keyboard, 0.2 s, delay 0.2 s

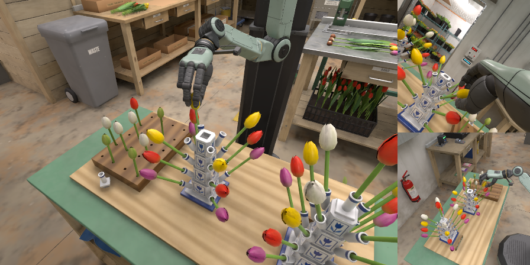R -16 346 540, -16 84 -52, -29 -54 -79, 34, tips 20 30 148, 31 83 150, 8 83 150, -13 49 79. Camera 1431, -1 66 76, 100 2 0

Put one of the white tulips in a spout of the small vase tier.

> r17 w12 z7
